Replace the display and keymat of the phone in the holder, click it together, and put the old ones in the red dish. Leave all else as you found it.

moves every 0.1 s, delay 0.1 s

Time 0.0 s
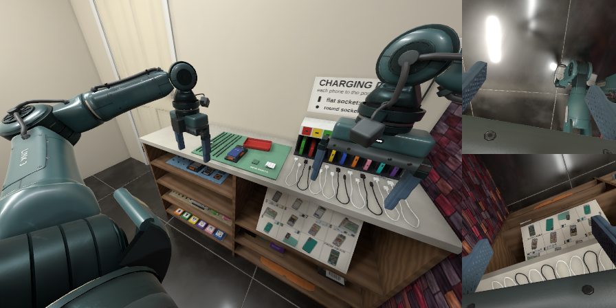C531 R558558307500600499422500562110e601514245 L472566354500600499578500438110e409533323 E539531

hold
B501501500
B502503501
B504506501
B506510502
B508513503
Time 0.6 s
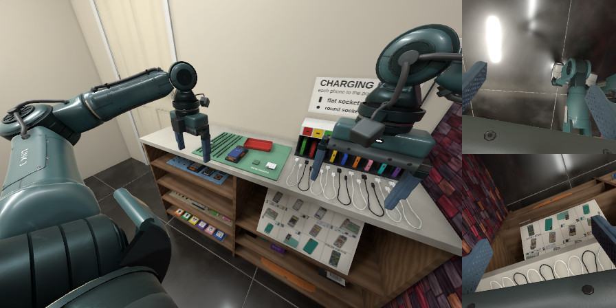C531 R558558307500600499422500562110e601514246 L472566354500600499578500438110e408533324 E539531

B509516503
B511519503
B513522504
B515524505
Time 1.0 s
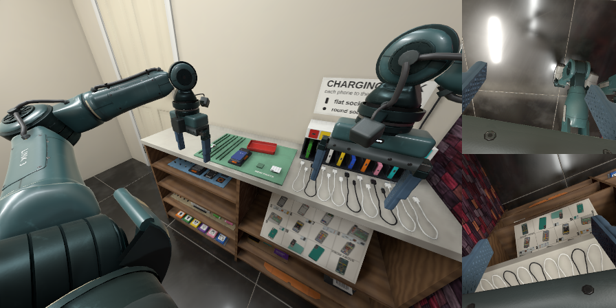C531 R558558307500600499422500562110e600514247 L472566354500600499578500438110e408533325 E539531

B516526506
B518528506
B519531506
B520533506
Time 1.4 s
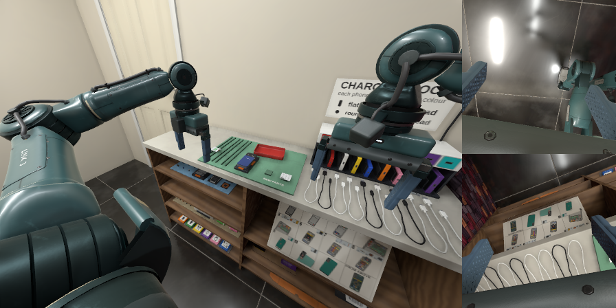C531 R558558307500600499422500562110e600514248 L472566354500600499578500438110e408533325 E539531

B521535507
B522536508
B522537508
B523537507
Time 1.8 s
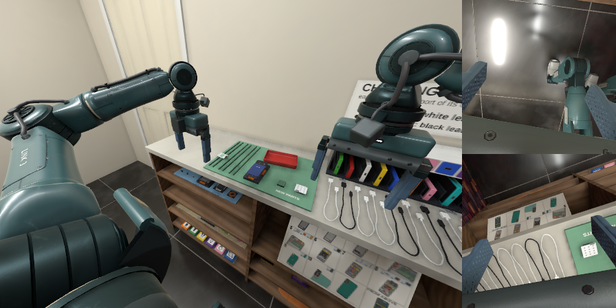C531 R558558307500600499422500562110e601514245 L472566354500600499578500438110e409533323 E539531

B523538507
B524539508
B524539508
B524539508
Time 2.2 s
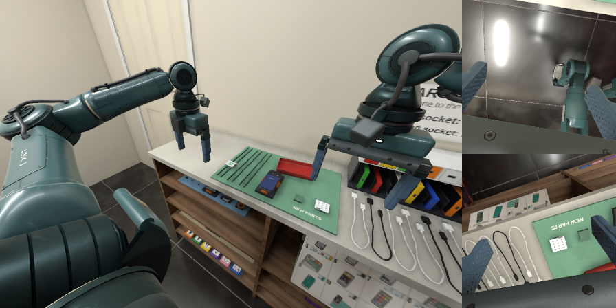C531 R558558307500600499422500562110e601514245 L472566354500600499578500438110e409533323 E539531

B523539508
B522538508
B522537507
B522535507
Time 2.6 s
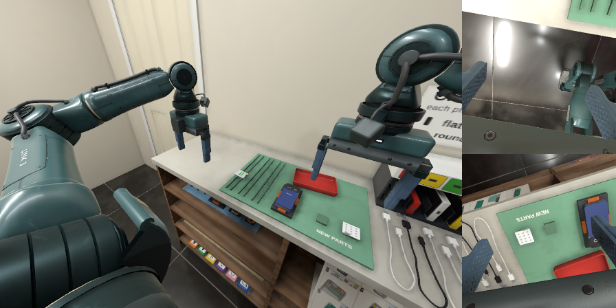C531 R558558307500600499422500562110e601514245 L472566354500600499578500438110e409533323 E539531

B521534507
B520533507
B519531506
B517528506
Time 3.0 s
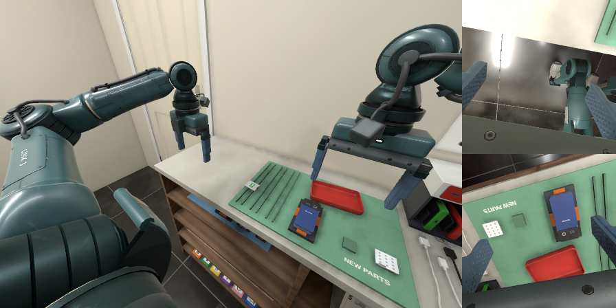C531 R558558307500600499422500562110e601514245 L472566354500600499578500438110e409533323 E539531

B516526505
B515524505
B513522504
B511518504
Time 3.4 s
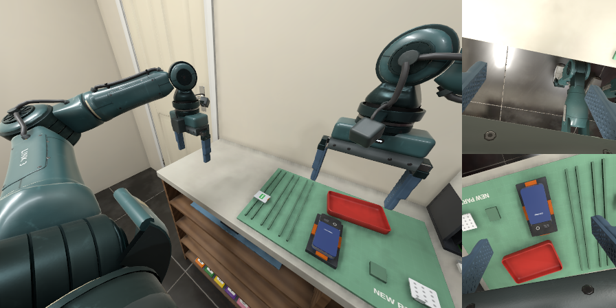C531 R558558307500600499422500562110e601514245 L472566354500600499578500438110e409533323 E539531

B509515503
B508513502
B506510502
B504506502
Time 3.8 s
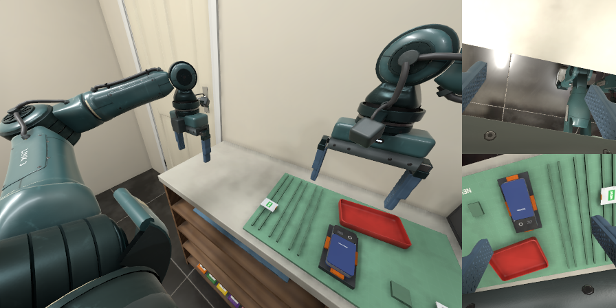C531 R558558307500600499422500562110e601514245 L472566354500600499578500438110e409533323 E539531

B502503501
hold
hold
hold
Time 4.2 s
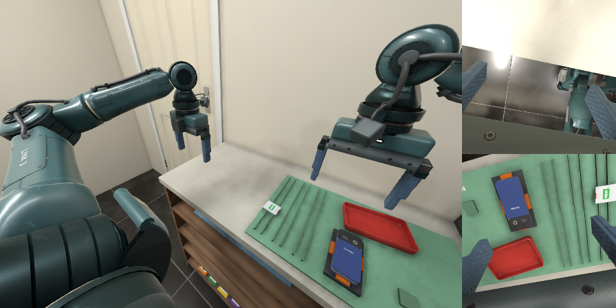C531 R558558307500600499422500562110e601514245 L472566354500600499578500438110e409533323 E539531

E491503
E468510
E435520
E402530
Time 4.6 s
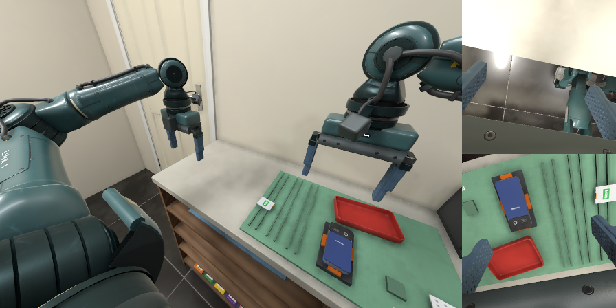C532 R555558309500600499419500559110e600513249 L467565353500600499581500441110e405532319 E536531

E378538
E367542
E371540
E390534
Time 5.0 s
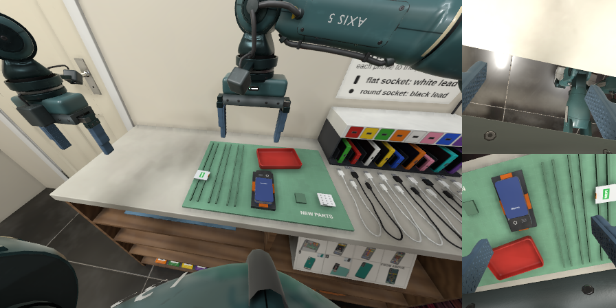C540 R512555325500600499401500515110e580510292 L414562324500600499599500485110e374529265 E509540

E420525
hold
hold
hold
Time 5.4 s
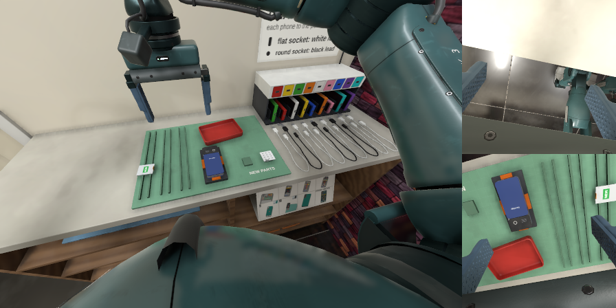C548 R473552322500600499403500474110e548507319 L384560281500600499597500526110e370527212 E486547

hold
hold
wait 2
R508509507491512505460 L515503507500500500460
R517519514482524511460 L532507515500500500460e501488518
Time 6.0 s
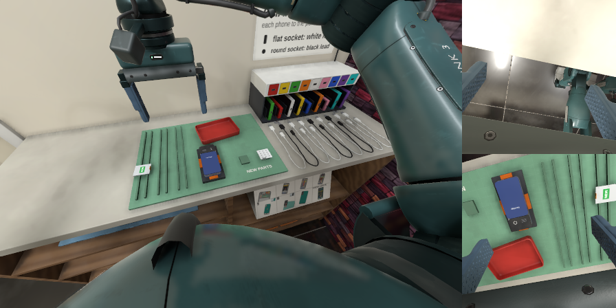C548 R472552321500600499404500473110e547507319 L383559280500600499596500527110e371527210 E485547

R525526520475534516460 L547509522500500500460e502484527
R526527521470540518460 L554511524500500499460e506475534
R526528521468542518460 L557512525500500499460e511469539
R526528521468542519460 L557512526500500499460e516469544
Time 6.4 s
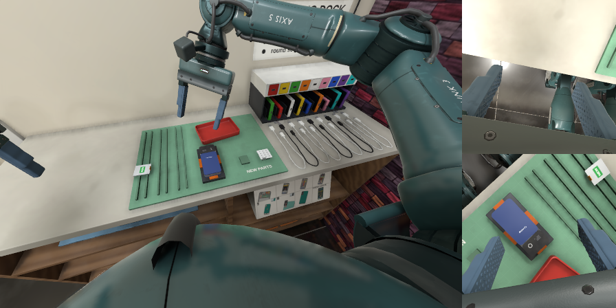C548 R482563330467589468408478534078e569523325 L404564290500600499596500527074e372519221 E485547

R525528521469542519460 L557511526500500499460
R524528521470541518460 L557511526501500500465
R514532517473537516460e542534475 L557512526e529479550
R501534512478530514460e525527481 L557512526500500499500e533483550
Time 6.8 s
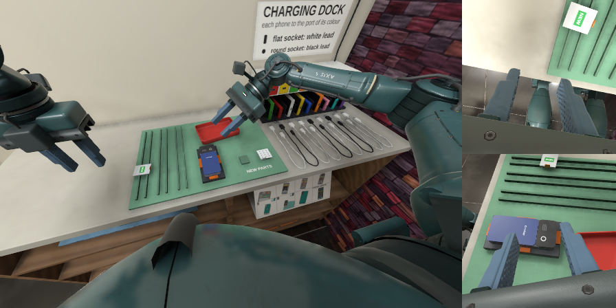C548 R493576339424557468455489588042e596543317 L429569301499600499596501527038e380506242 E485547

R490527504487518508463 L557511526e537488549
R485517499496506503500 L556511526e540492547
R489508497 L556511526e543496544
L557511527e546501541
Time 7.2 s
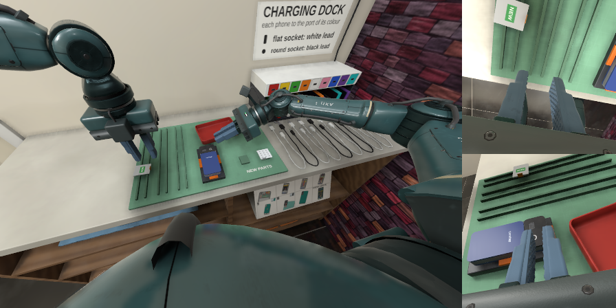C548 R489586340413544478476501597006e601551313 L453574313500600499596501527026e397501264 E485547

R500500500 L557511527e548505538
L556512526e549508534
L550515524e546511528
L542519520e539515523
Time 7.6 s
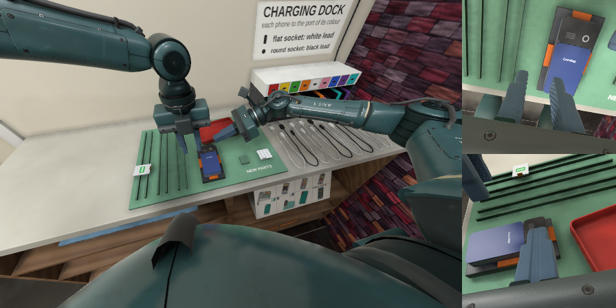C548 R488586340413544478476500597000e600551314 L477579324500600499596501527026e418503281 E485547

L526521513e524514515
L510520507e511510508
L501512503
hold
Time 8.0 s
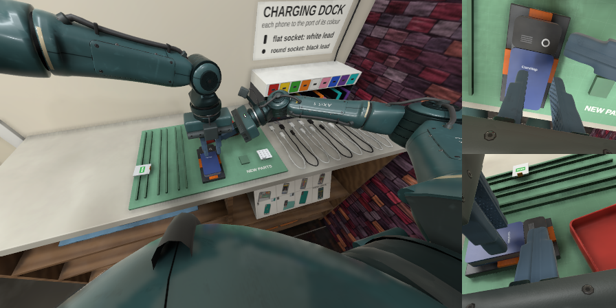C548 R488586340413544478476500597000e600551314 L487587329500600499596500527026e429509288 E485547

hold
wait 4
L500499501
hold
L500500500
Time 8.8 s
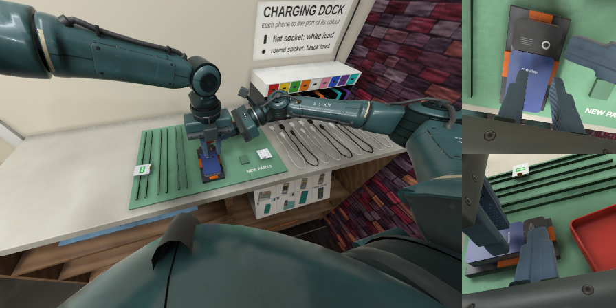C548 R488586340413544478476500597000e600551314 L487588329500600500596500527026e429509289 E485547

hold
R499501499 L499501500
R492504495 L494506499500499500500
R486508491 L490511497
R484509490500501500500 L493511498
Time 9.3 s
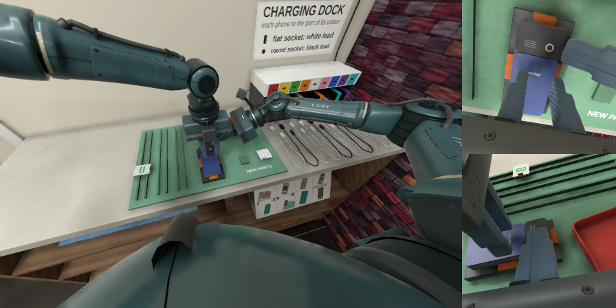C548 R487587340413544478476500597000e600552314 L485589329500600500596500528026e429509288 E485547

R487508491 L498509499
R493507494 L500506500
R498508498500500499500
R502510499499500498500
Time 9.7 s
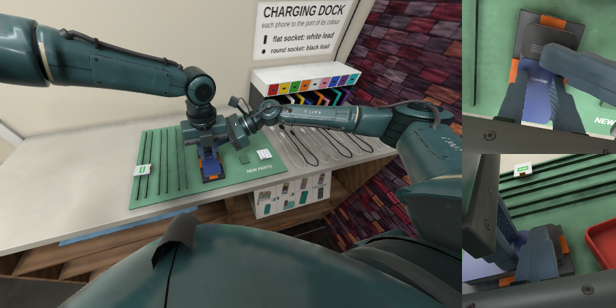C548 R482591336413544479477500597000e597553315 L484592329500600500596500528026e427510289 E485547

R503512499499500497500
R504517499499500495500 L500502500
R505521498498499494500
R504522498498499495500
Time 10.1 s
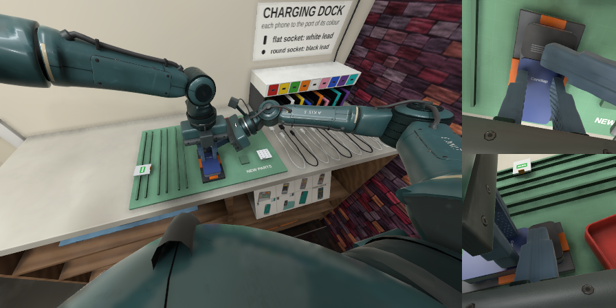C548 R482592336413545479477501597000e597553316 L484593329500600500596500528026e427511289 E485547

R503522498
hold
hold
L500500500
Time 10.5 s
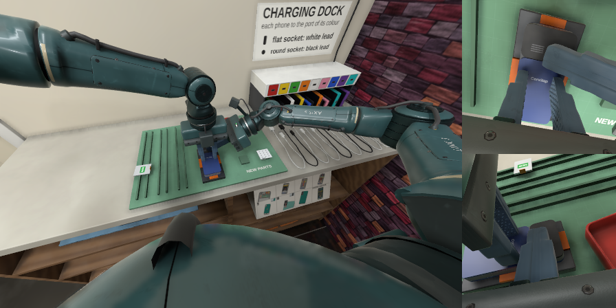C548 R482592336413545479477501597000e597554316 L484593329500600500596500528026e427511290 E485547

L500499501499500500533
hold
hold
L499500501
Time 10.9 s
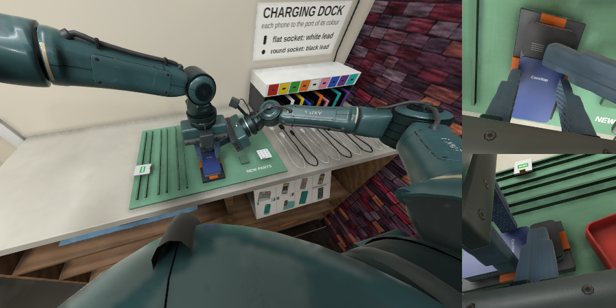C548 R482591336413544479477501597000e597554316 L484592329499600500596501528044e427511289 E485547

hold
hold
L500501502
L500503502
L500505502
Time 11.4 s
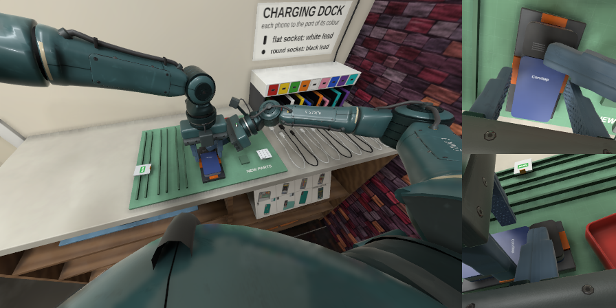C548 R482591336413544479477501597000e597554316 L483592329500600500596501528059e427511289 E485547

hold
L500502501
hold
hold
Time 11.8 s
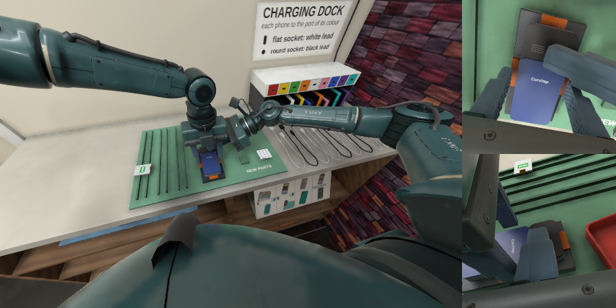C548 R482591336413544479477501597000e597554316 L484593329499600500596501528059e427511290 E485547

hold
hold
L500501502
L500502503
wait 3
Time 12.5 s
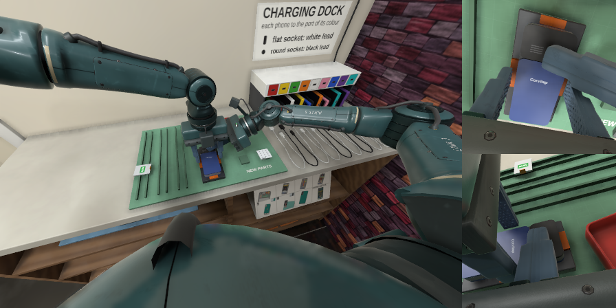C548 R482591336413544479477501597000e597554316 L484593329499600500596501528059e427511290 E485547

hold
L499501501500500500460
L499501501500500500460
L500501502500500500460
L500501502500500500490
L499501502500499500490
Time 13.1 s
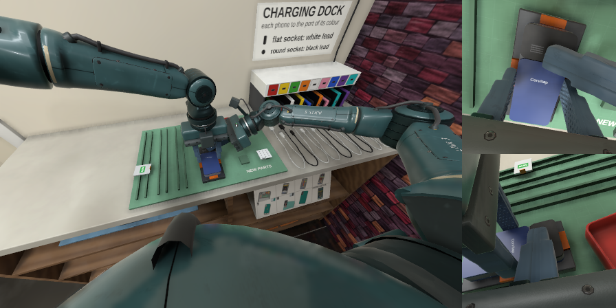C548 R482591336413544479477501597000e597554316 L484593329499600500596501528049e427511290 E485547

L499501502500499500490
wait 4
L500494502
L500487502500500500500
L499484501e499490495
L499488501e500492496
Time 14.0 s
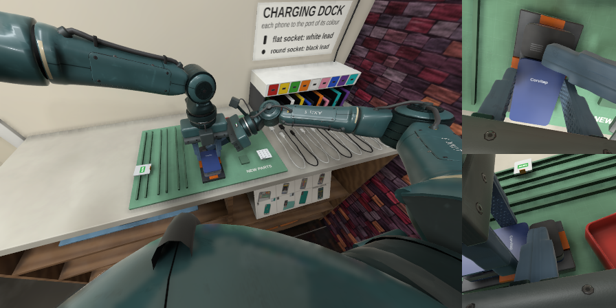C548 R482591336413544479477501597000e597554316 L484590329499600500596500528049e427510289 E485547

L500494501e500496498
Le500499500
hold
hold
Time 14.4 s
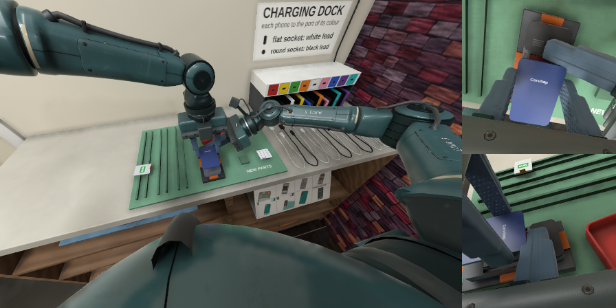C548 R482592336413545479477501597000e597554316 L483587329499600500596501528049e427508288 E485547

L484501499
L467502499
L456503509e470502489
L454504521e476507493
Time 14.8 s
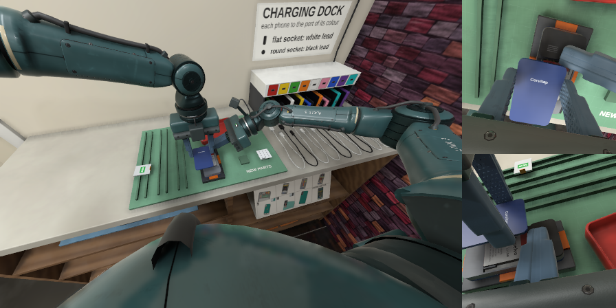C548 R482592336413544479477501597000e597554316 L479587328499600500596501528049e421508286 E485547

L457504532e484512498
L461506539e493515504
L463506542500500500500e498517507
L464506542e502518508
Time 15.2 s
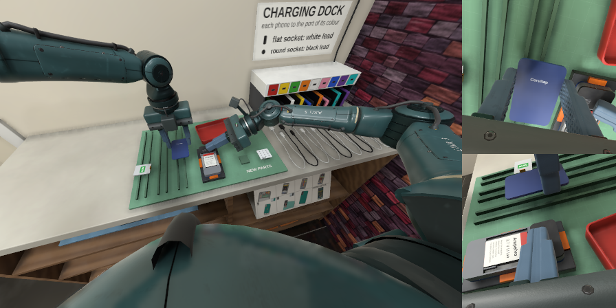C548 R482591336413545479477501597000e597554316 L460588338500600500596500528049e413512285 E485547

L464506542
L465507541
L471513534
L479519525
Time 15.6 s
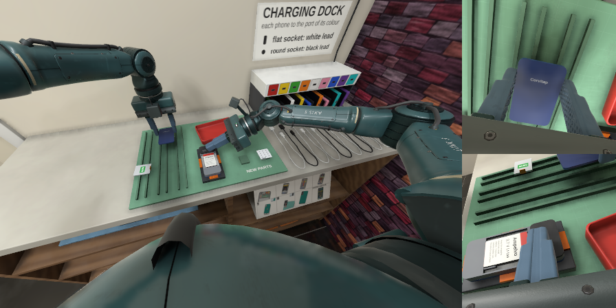C548 R482591336413545479477501597000e597554316 L442590357500600499596500528049e416522289 E485547

L489521515
L497519506501501500510
L500512502
L500504501500500500500
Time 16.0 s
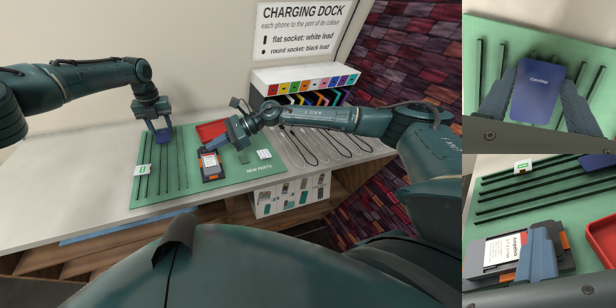C548 R482591336413545479477501597000e597554316 L436598363500600500596500527054e419530292 E485547

hold
hold
hold
L500502502
hold
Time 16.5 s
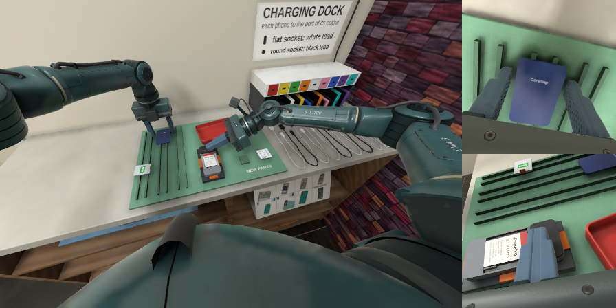C548 R482591336413545479477501597000e597554316 L436598363500600500596500527059e419530292 E485547

L500494501
L501481500e500486497
L509476491e496476494
L521484477
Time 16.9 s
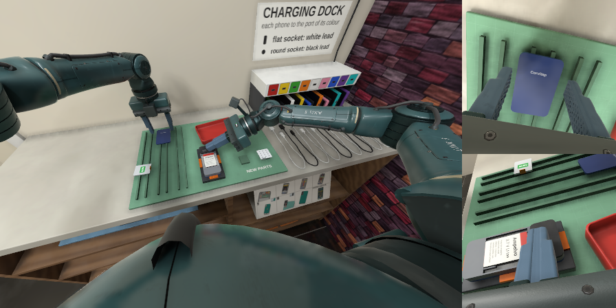C548 R482591336413544479477501597000e597554316 L437593363500600500596500527059e419528292 E485547

L529494468499500500484
L533499464
L534501463
L534501463e498482492
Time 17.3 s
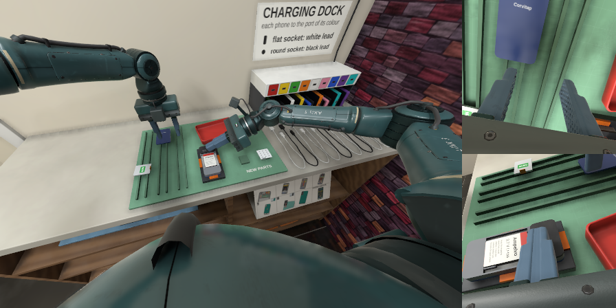C548 R482591336413544479477501597000e597554316 L450589348500600500596500527045e414518287 E485547

L534501463499499500500e503482494
L534501462e504485495
L536502466e510488499
L540502472e518490503
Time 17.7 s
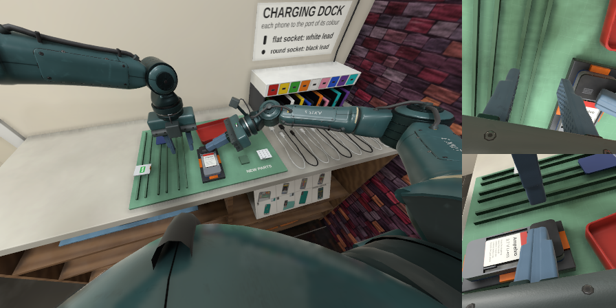C548 R482591336413545479477501597000e597554316 L465589332499600500596501528043e414510284 E485547

L541502484e525495508
L540504499e529503512
L529508507e524508512
L513513505e512509508
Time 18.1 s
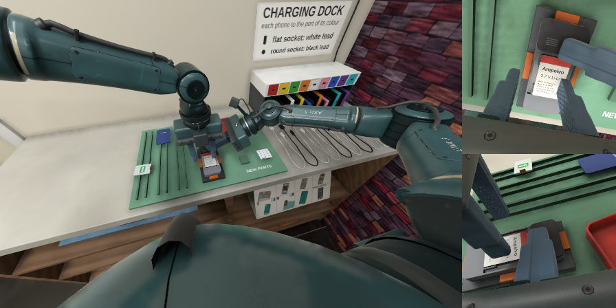C548 R482591336413545479477501597000e597554316 L481590326499600500596501528043e424508287 E485547

L502512503e503505503
L500508502
hold
hold
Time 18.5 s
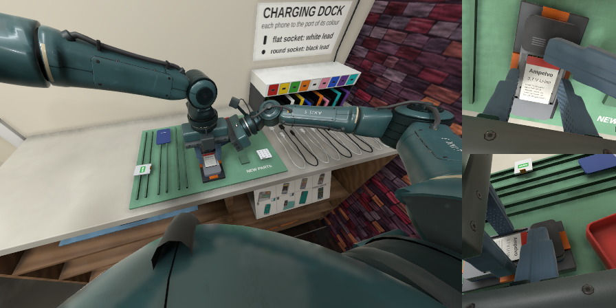C548 R482591336413545479477501597000e597554316 L484593328499600500596501528043e428510289 E485547

L499503501499500499460
L499503501499500499460
L500503502500500500460
L500504502500500500466
hold
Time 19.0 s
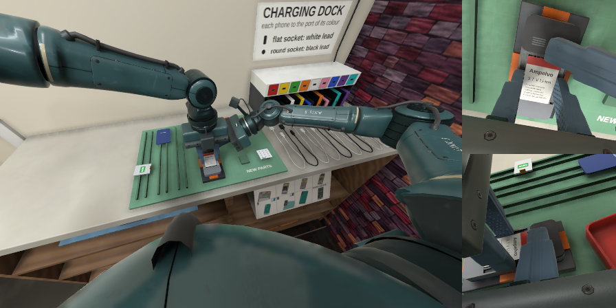C548 R482591336413545479477501597000e597554316 L484593327499600500596501528033e428510289 E485547

hold
hold
hold
L500496502
L500490502
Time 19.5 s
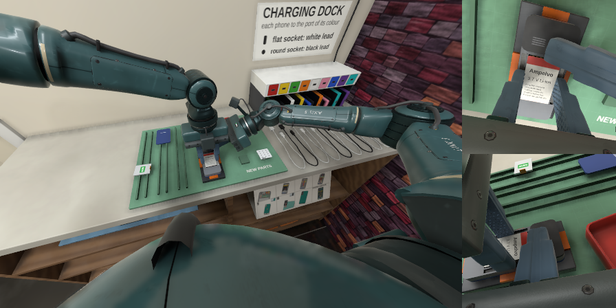C548 R482591336413545479477501597000e597554316 L484593327499600500596501529033e428510289 E485547

L499485502
L499488501
L499493501
hold
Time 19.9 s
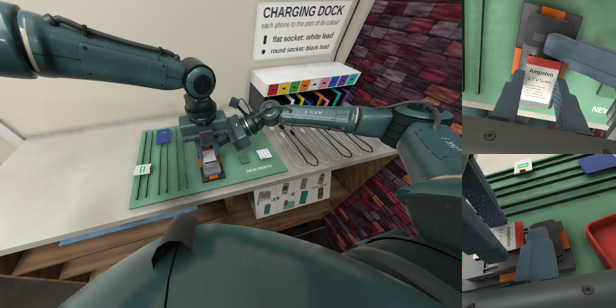C548 R482591336413545479477501597000e597554316 L484587327500600500596500528033e426508288 E485547

L500501502
hold
R502521498 L497502501
R500515499500500496500 L483502499
R499509500500500498500 L467502500e476496490
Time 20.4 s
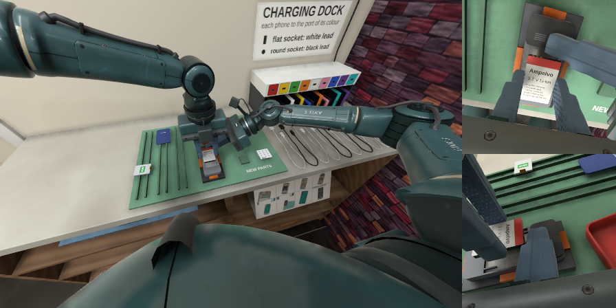C548 R482591336413545479477501597000e597554316 L483587327500600500596500528033e426508288 E485547

R498502500500500499500 L459503512
R498497499500500500500 L458504526
R500492492 L462506536
R503489484501502500500 L467507541e499517508
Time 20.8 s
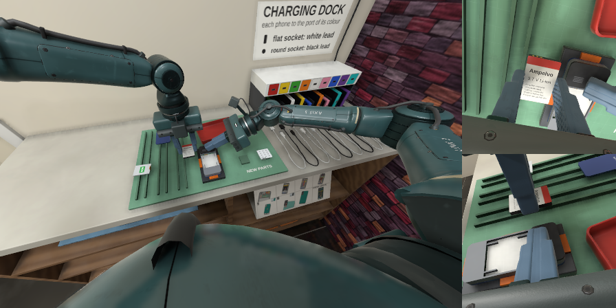C548 R482591335413544479477501597000e597554315 L468588332500600499596500528033e416509284 E485547

R505496482 L474512538e505518510
R505504485500502500500 L480517530e506519510
R503505492 L489519517500500500500
R501502497 L497517506500500500510
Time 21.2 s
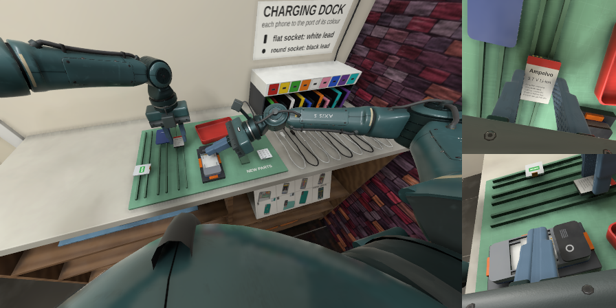C548 R484589328412544482480500598000e602551313 L455594348500600499596500529033e416517287 E485547

L500511501
hold
hold
hold
hold
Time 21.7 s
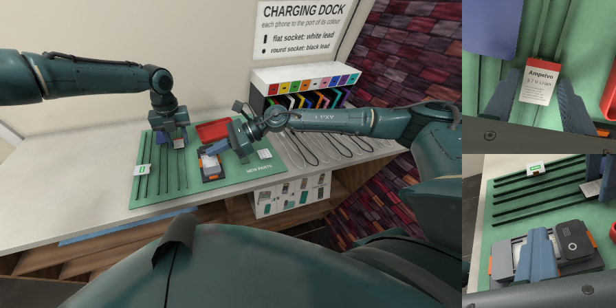C548 R484589328412544482480500598000e602551312 L454598348500600499596500528043e417521289 E485547

hold
L501500499
L501500498
hold
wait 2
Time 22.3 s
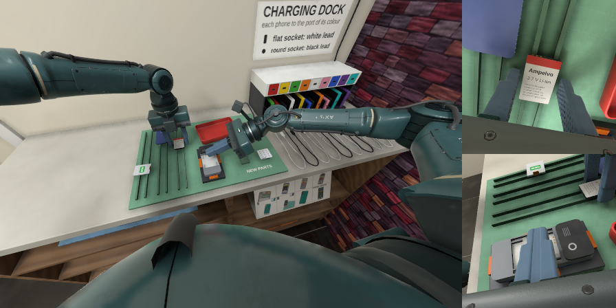C548 R484589328412544482480500598000e602551312 L455597348500600499596500529043e416520289 E485547

R500505500 L502486498500500500516
R500509500 L506474494
R500510500 L518479483e501481494
R501509500500500499500 L530491473e505482495
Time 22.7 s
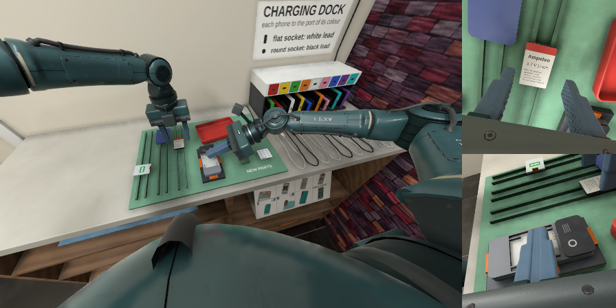C548 R484592328412544482480500598000e602552312 L457590346500600499596500529058e416517288 E485547

R502509499500500498500 L539498473e513487500
R503511498499500497500 L543500481501500500500
R504516498499500496500 L540502494
R504520498499500495500 L533505504
